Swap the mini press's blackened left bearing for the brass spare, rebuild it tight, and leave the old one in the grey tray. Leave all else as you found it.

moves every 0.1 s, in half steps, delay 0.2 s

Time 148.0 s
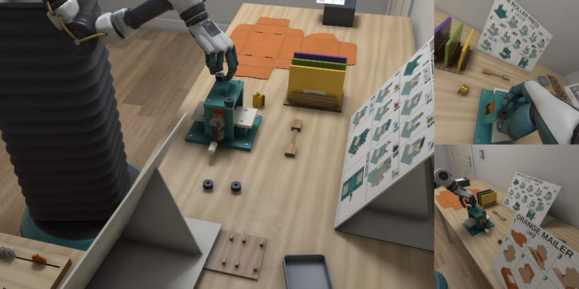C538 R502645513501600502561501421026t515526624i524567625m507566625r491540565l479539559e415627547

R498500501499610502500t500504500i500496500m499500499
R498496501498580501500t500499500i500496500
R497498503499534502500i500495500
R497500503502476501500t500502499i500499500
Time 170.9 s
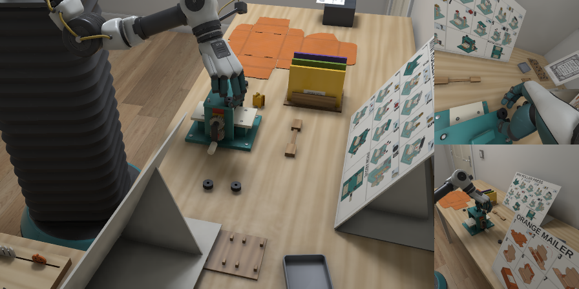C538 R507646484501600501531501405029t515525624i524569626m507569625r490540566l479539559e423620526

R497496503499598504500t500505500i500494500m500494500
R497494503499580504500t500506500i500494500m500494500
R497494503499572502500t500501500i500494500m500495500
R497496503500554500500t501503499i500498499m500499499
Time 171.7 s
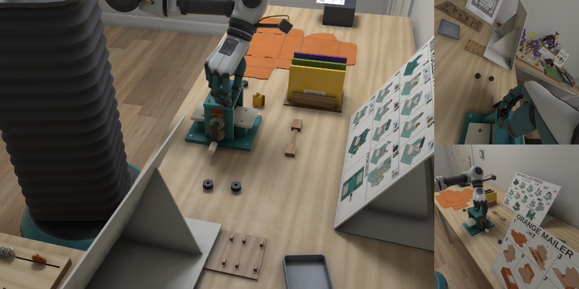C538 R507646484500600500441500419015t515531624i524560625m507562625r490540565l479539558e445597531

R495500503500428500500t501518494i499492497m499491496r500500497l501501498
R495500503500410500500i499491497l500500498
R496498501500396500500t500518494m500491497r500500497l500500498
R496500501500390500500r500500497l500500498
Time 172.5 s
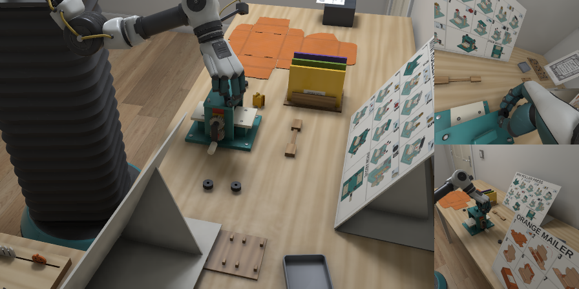C538 R507646485500600501558501419014t517531624i524560625m506561625r491540559l479540553e420622524

R496498499500388500500t498519494r500501499l500501499
R496500499501390498500
R496500499501396498500
R498500499501400498500r500502499l500501499
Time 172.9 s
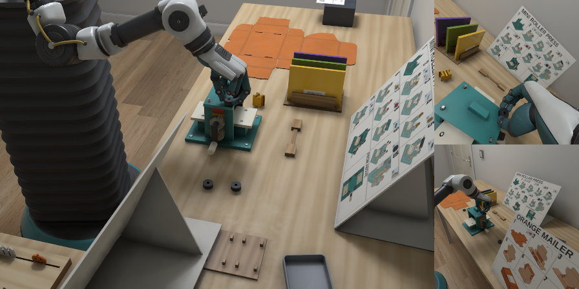C538 R507646485499600500600501497014t517531624i524559625m506561625r490541557l478541551e408619502

R499500498500402500500
R499500498500406500500
R499500498501410498500
R500498500501428498500t498510497i499495499m500495498
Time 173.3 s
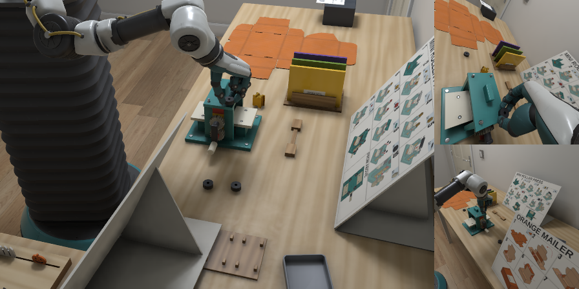C538 R506646485499600500577501564014t517531624i524560625m506562625r490543556l478542551e417609496

R500494500501458498500t500501500i500499500m500499500
R500492500498498499500t500498500i500502500m500502500
R500494500498544499500t500496500i500504500m500504500
R498494499498574499500t499493500i500508500m500507500r500499502l500499501
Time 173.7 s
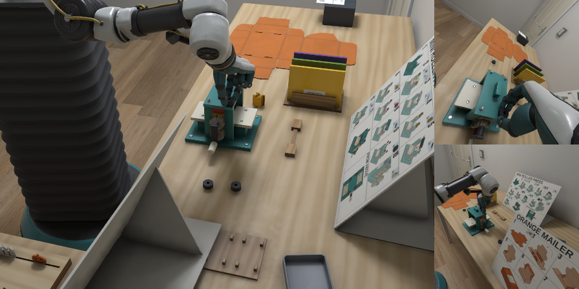C538 R506646484499600500554500584017t517530625i525561626m507563625r490543556l478542551e426602498

R495494503501586498500t498494500i499508500r500498504l500500503
R496494505501592498500t498497500i499507499m500503500r500497505l500498504
R499496504500596500500i499502500r500499506l501498506
R501498504500600500500t499501500i500499500l501499503
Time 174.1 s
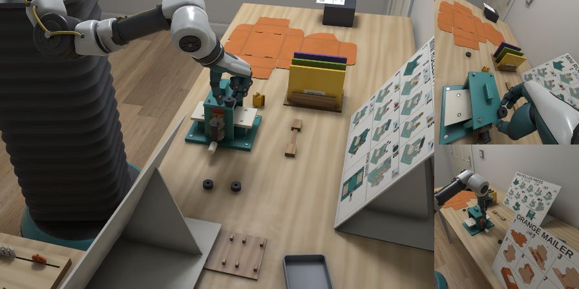C538 R506646484499600500593501538031t516523625i524570625m507569625r490541559l478541553e411613496

R501498504498604499500r500500503l500500503
R499498504498608499500r500500502l500500502
R499498504500610500500r500500502
R499498502499612502500r500500502
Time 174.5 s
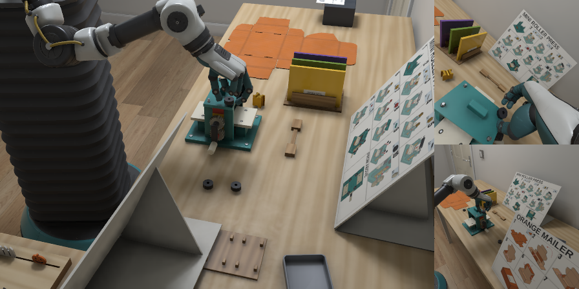C538 R506645484500600501593500462030t515524625i524569625m507569625r490541564l478540558e409623509

R499496502499612504500l501500501
R499496504497610503500t500502500i500499500m500499500l501499501
R499498504498612501500t500506500i500495500m500495500
R499498504499612502500
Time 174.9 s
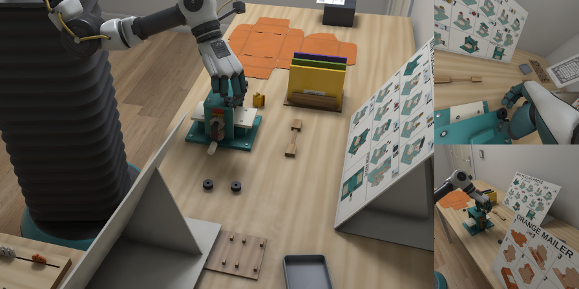C538 R506646484501600501535501406029t515525625i524569625m507569625r490540566l479539559e422621526

R499496504499600502500t500505500i500495500m500495500
R497494503499584502500t500500499i500495500m500495500
R497494503499574502500t501500500i500495500m500495500
R498496501499560502500i500495500m500499500
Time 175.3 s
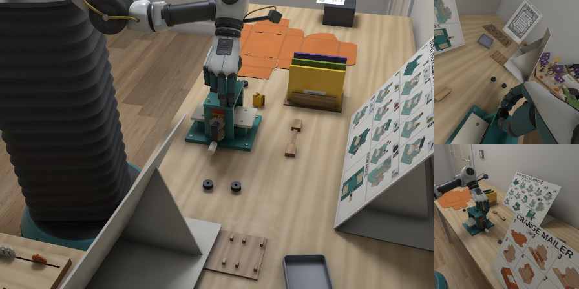C538 R507646484501600500469501405020t514529625i524564625m507564625r490540566l479539559e435610530

R497498503499534502500
R497500503500500500500t501507498i499497499m499495498r500500499
R496500505502464501500t501513496i499495498m499492497r500500497l500500498
R496498505502442501500t501514496i499494498m499492497
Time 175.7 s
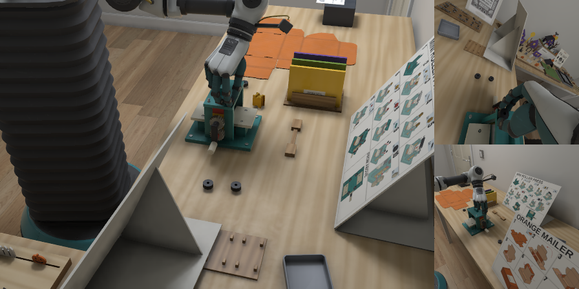C538 R507646484500600500440500420017t515529625i524559626m506562626r490540566l479539559e445597531

R497498503500430500500t500515496i499493497m500492497r500500497l501500497
R497498503500414500500t499516495i498491497m500491496r500500497
R495498503500400500500l501501497
R495498503500392500500t499516495r500500497
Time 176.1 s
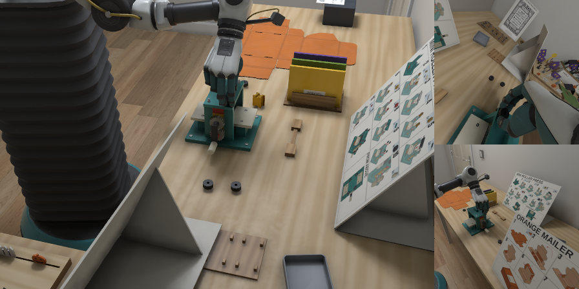C538 R507646484500600501487501401015t517531624i524559625m506561625r490540562l479539556e433612530

R495498503500388500500l500500498
R496498501500386500500r500500497l500500498
R496498501500386500500
R496498501501386498500
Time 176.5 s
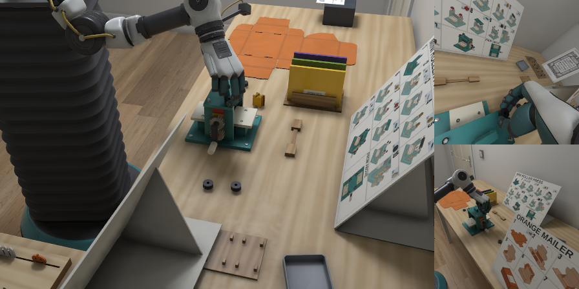C538 R507646484499600501555501416015t517531624i524559625m506561625r491540560l479539554e421622525

R496498501501388498500t498517495r499501498l500501499
R496498499501392498500
R496498499500396500500
R496498499500398500500t497517495r500501499l500501499
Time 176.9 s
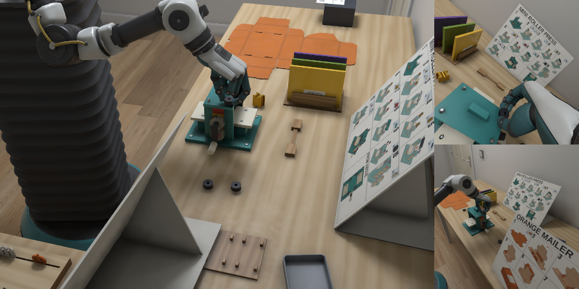C538 R507646485499600500600501494015t517530624i524559625m506561625r490541557l479540552e408620503

R497498497501402498500
R497498497501406498500
R499498498501410498500r500502499
R501498498500424500500t498511497i499495498m500494498r500501500
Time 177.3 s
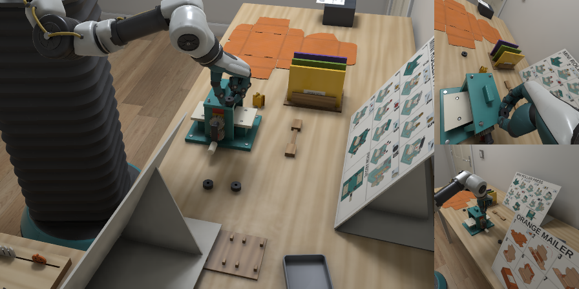C538 R506646485499600500579501562015t516531624i524559625m506561625r490542556l478541551e416609496

R501494498500452500500t500502500i500499500m500498500r500499500
R498490499501478498500t500498500i500501500m500501500
R498492499t499496500i500503500m500503500r500499500
Rt499494499i500508499m500507499r500500501l500500501
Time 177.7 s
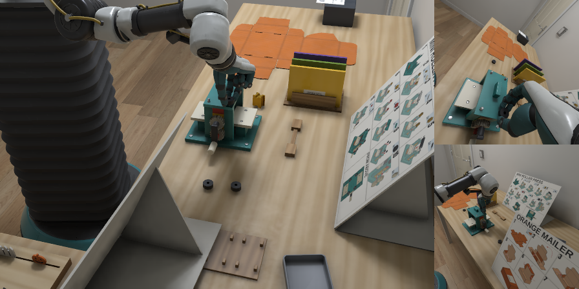C538 R506646485499600500550500586017t517529625i524561626m506562626r490541556l478541551e427601498

Rt499494499i499509499m500507499r500499502l500499504
Rt499497500m500505500r500500505l500499503
Ri500502500r500499504l501498505
Rl500500503
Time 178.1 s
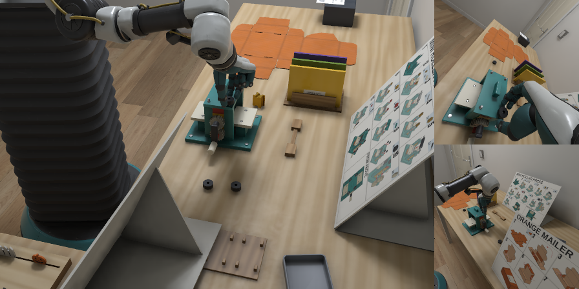C538 R507646484500600500550500587031t516523624i523570625m507569625r490541559l478541554e427601498

R497496503t500501500m500499500r500501504l500500503
Rr500501504l500500502
Rr500500504
hold
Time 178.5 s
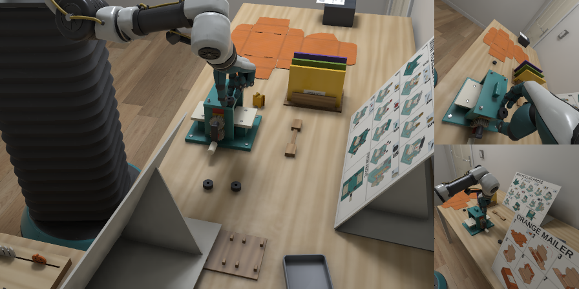C538 R507646484500600500550500587031t515524624i524570625m507569625r490541564l478540558e427601498

Rl501500501
hold
R498496501498526501500
R498496501498560501500
R495496503500580500500
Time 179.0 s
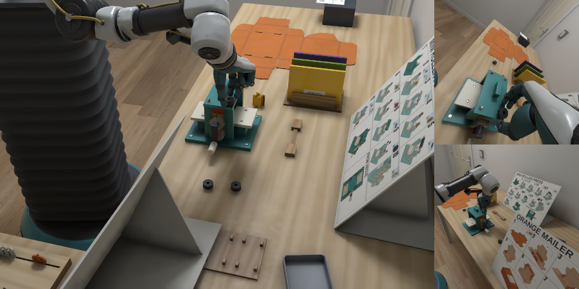C538 R507646484499600500556501583030t515524624i524570625m507569625r490540566l479540559e425603498

R495496503501588498500
R497496503501592498500
R499496504501598498500
R501498504500602500500
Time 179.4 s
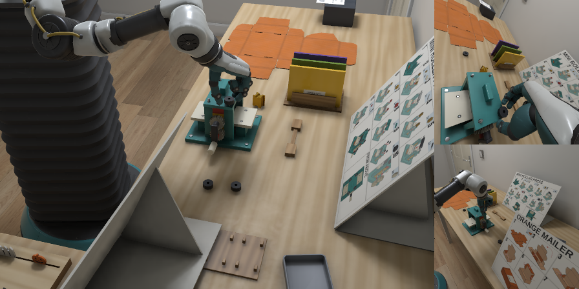C538 R506646484499600500594501533030t515524624i524570625m507569625r490540566l479540559e410614496

R501498504500606500500
R501498504498608499500
R499498502498610501500
R499498502499612502500
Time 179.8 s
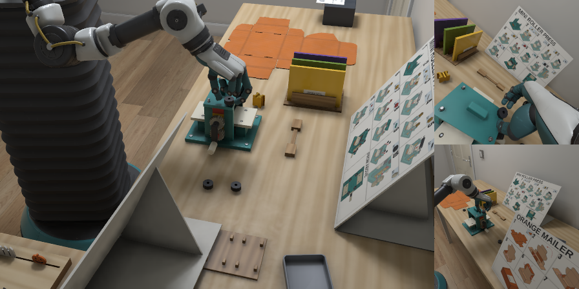C538 R506645484501600501590500457030t515524624i524570625m507569625r490540566l479540559e410623511

R499498504499612502500
R499498504499612504500t500504500i500497500m500495500
R499496504499612504500
R497496503499610502500t499504500i500496500m500495500
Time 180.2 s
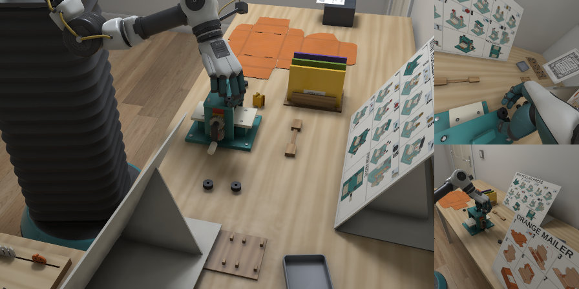C538 R506646484501600501538501408030t515524624i524570625m507569625r490540566l479540559e419622524

R497494503499596502500t499504500i500496500m500495500
R497494503499582504500t500504500m500495500
R498494501499572502500t500499500i500496500m500495500
R498498501500550500500t501499500i500496501m500500499
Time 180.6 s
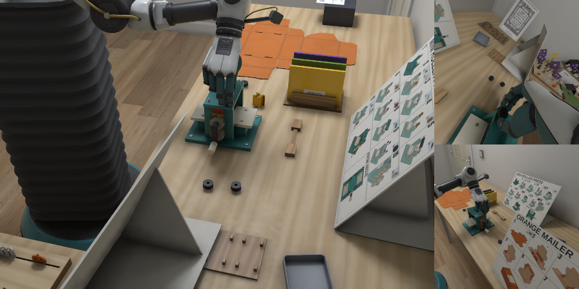C538 R506646484500600500457501409019t514529625i524564625m507562626r490540566l479540559e440605531

R498500501500522500500
R497500503500484500500i500495500m500500499
R497498503500452500500i500493499
R497498503500436500500t501507498i499496498m500498499
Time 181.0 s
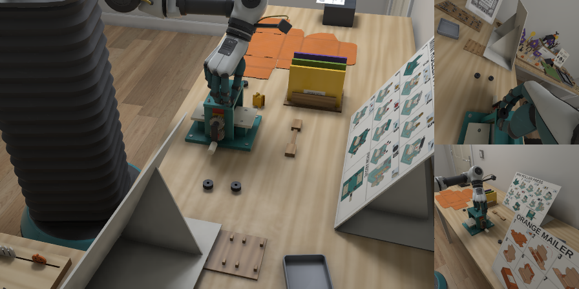C538 R507646484500600500443500418019t515527625i524561626m507562625r490540566l479540559e444599531

R497498503500420500500t501515496i498493497m499495498r500500497l500500498
R499498504500406500500t502521494i497490496m499492497
R497496503500396500500t501519494l500500497
R497496503500392500500t501518495i498488496r500500497
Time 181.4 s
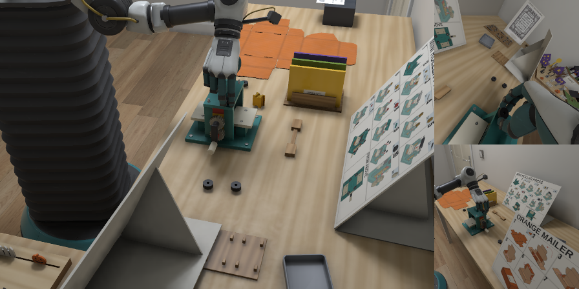C538 R506646484500600501497501400016t515530624i524561626m506560624r490540564l479540558e431615530

R498496501500388500500l501500498
R498496501501388498500t500517495r500500497l501501498
R497498503501386498500r499500497l500501498
R497498503500388500500
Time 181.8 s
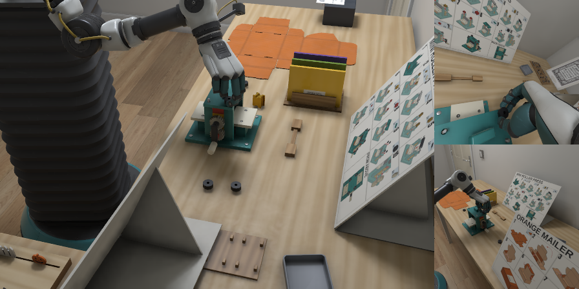C538 R506646484499600500564501423015t516530624i524561626m506560624r491540561l479540555e418623523

R498498501502392501500r500501497l500500498
R496496501502396501500
R496496501502398501500r500501498l500501498
R496498501504404501500
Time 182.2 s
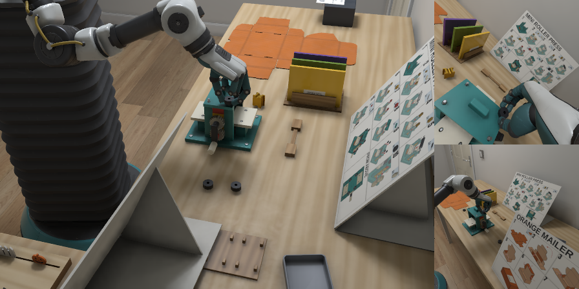C538 R507646484499600499600501495015t515530624i524561626m506560624r490541558l479541553e408621505

R496498501504406501500
R496498501502408501500r500501499
R496496501502412501500t500514496i498489497m500494498
R496494501502438501500t500506499i499496499m500498499
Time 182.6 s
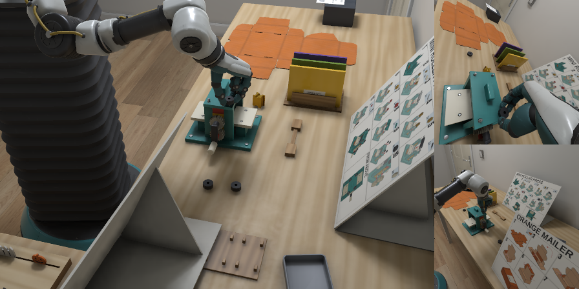C538 R507646484500600499573501568015t515531624i524561626m506560625r490542557l478542551e418608496

R496492501502472501500t500499500i500501500m500501500r500499501
R496492501499518502500t500497500i500503500m500503500
R496492501499560502500t500496500i500504500m500504500
R495494503500582500500t500494500i500508499m500507500r500500503l500498502
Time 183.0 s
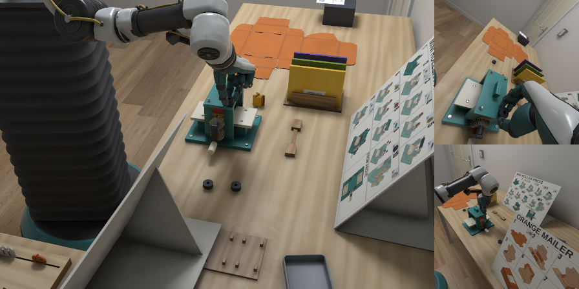C538 R507646484500600500557501582019t515528624i524563626m506562625r490541557l478542551e424603497

R497494503501590498500t500497500i500506499m500507500r500499504l501498503
R499496504501594498500l501498504
R501498504500596500500i499500500m500501500r500500506l501499505
R501498504500600500500i500499500
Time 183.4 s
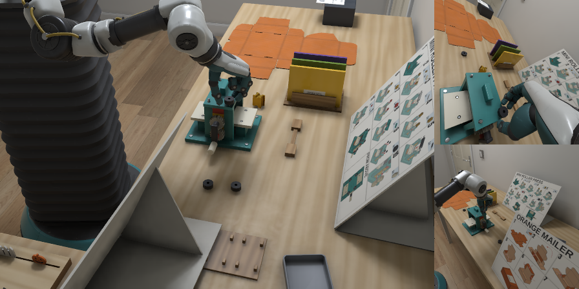C538 R506645484500600500592501539030t515524624i524570625m506569625r490540560l479540554e412612495

R499498504500606500500l500500503
R499498504500610500500
R499498504498612501500r500500501l500500501
R499498502497612503500l500500501
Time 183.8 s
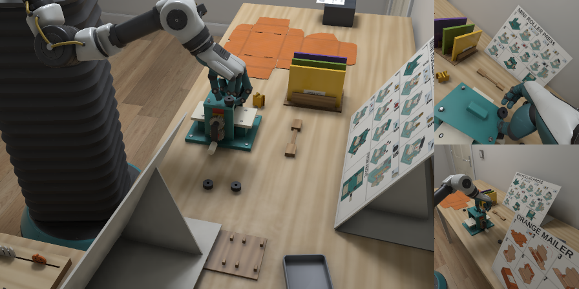C538 R506645484500600501593500464030t515524624i524569625m506569625r490541565l479539558e408621506

R499498504499614502500
R499498504499612502500t500505500i500495500m500496500
R499498504499612504500
R499496504499608504500t500505500i500495500m500496500
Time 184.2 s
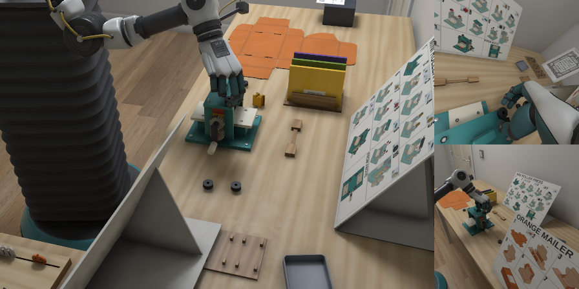C538 R506646484501600501536501407030t515524624i524569625m506569625r490541566l479539559e420622524

R497494503499596502500t501500500i500495500m500496500
R497494503499580502500t501499500i500495500m500496500
R498496501499570502500i500495500m500496500
R497498503499548502500i499500500m500496500
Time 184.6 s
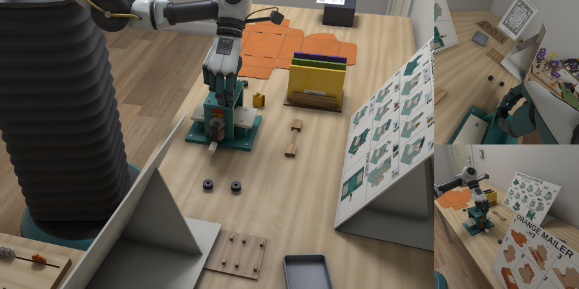C538 R507646484501600500457501410020t515528624i524562626m506563625r490541566l479539560e440605531

R495500503t500502500i499499500m501500500
R496500505500482500500t501508498i499496499m500498499r500500499l500500499
R497498503501450498500t501514497i499492498m500496498r500500497l501500497
R497496503500434500500t501518495i498490497m499492497
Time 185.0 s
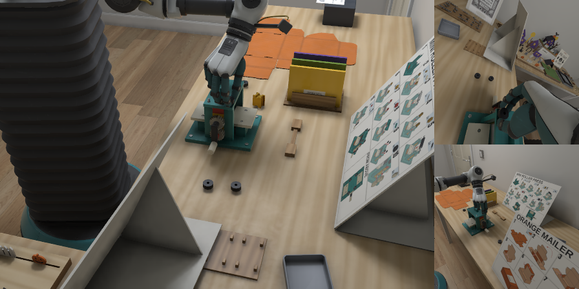C538 R506646484500600500443500418018t515528624i524561626m506562625r490541566l479539559e444599531

R498496501500418500500t501517495i498489496m500492497r500500497
R498498501500404500500r499500497l500500497
R498496501500396500500m500494497
R497496503500390500500r500500497
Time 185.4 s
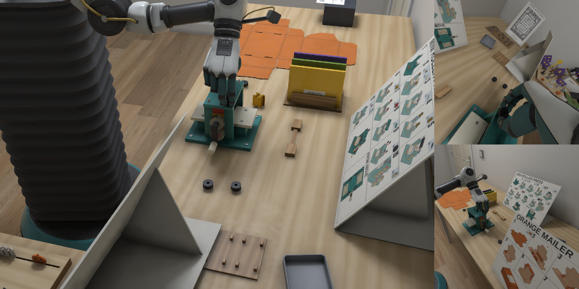C538 R506646484500600501489501401016t516530624i524561626m506560625r491541563l479539557e434611531

R497498503501388498500t500517495i498489496r500501497l501501498
R498498501501388498500
R498496501500388500500
R497496503500390500500r500501498l500501498
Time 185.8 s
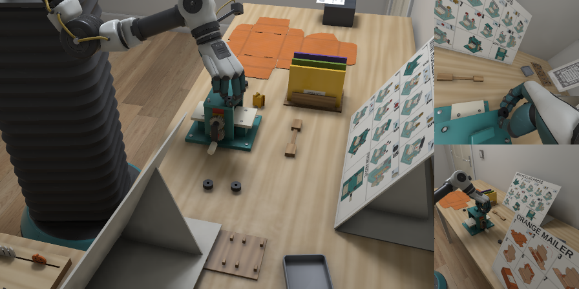C538 R506646484500600500573500432015t516530624i524561626m506560624r490541559l479540553e414624518

R497498503502390501500
R498496501502396501500
R496496501502398499500t500516495i498488496r499501499l499501499
R496496501502402499500
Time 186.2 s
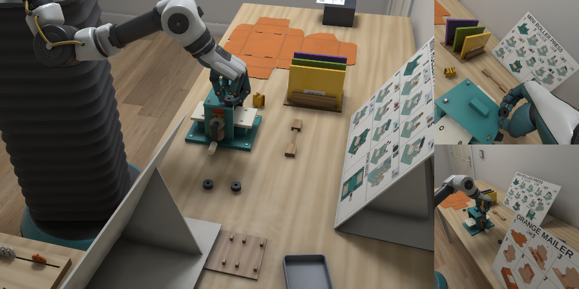C538 R507646484499600499600501505015t515530624i524561626m506560624r490542557l479541551e408618501

R496498501502406501500
R496498501502408501500
R498496501502414501500t501513496i498491497m500495498
R498494501502440501500t500505499i499496499m500498499
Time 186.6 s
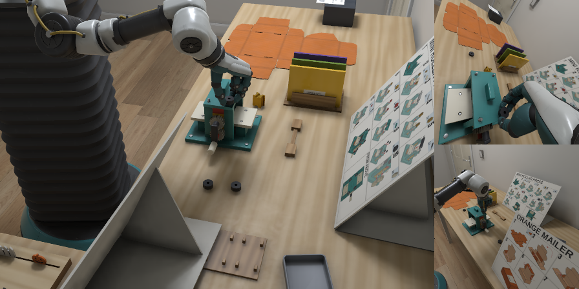C538 R507646484500600499572501569015t515530624i524561626m506561624r489543556l478542551e418608496

R496490501501472502500t500499500i500501500m500501500
Rt499497500i500503500m500503500
Rt500495500i500504500m500505500
Rt500494500i500507499m500507500r500499504l500499501
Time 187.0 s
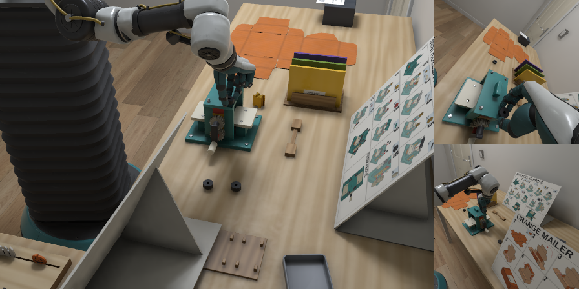C538 R507646484500600500550500587018t515529624i524563626m506562625r489543556l478542551e427602498

Rt500497500l501498505
Ri500503500r501497504l501499504
R499496504500504500500r500499505l501499506
R499496502500532500500r500499505
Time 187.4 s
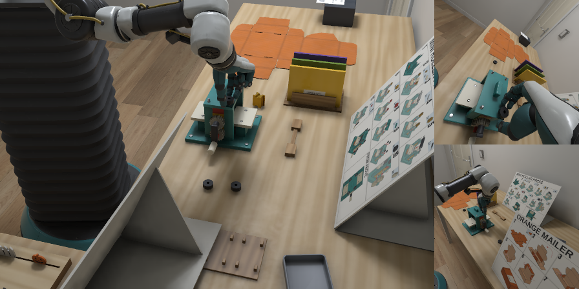C538 R506646484499600500550501587031t515524624i524570625m506569625r490541560l478540554e427601498

R498496501500564500500r500501503l501499504
R495496503501582498500r500500502
R495496503499590498500
R497498503500594500500
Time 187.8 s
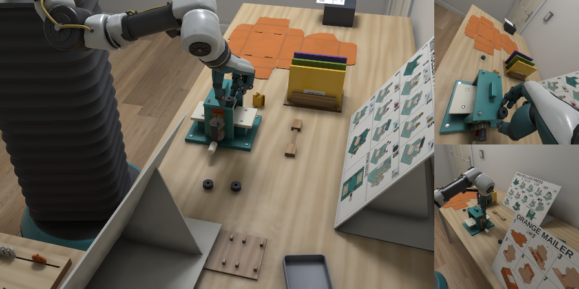C538 R506646484499600500580501560030t515524624i524569626m506570625r490541565l479539559e415609495

R500498506500598500500r500500501
R501498504500602500500
R501498502500606500500
R499498502498610499500
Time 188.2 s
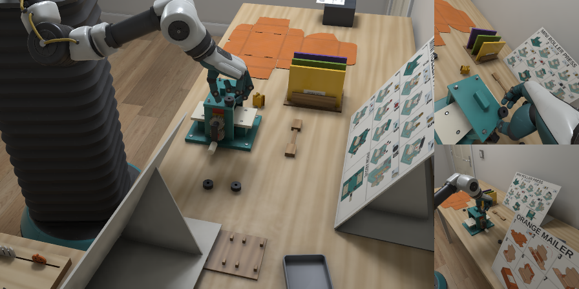C538 R506646484500600501600501492030t515524624i524569626m506570625r490540566l479539559e408620502

R499498504498612501500
R499496504499612502500
R499496502499612502500
R499498502499612504500t500505500i500494499m500496500
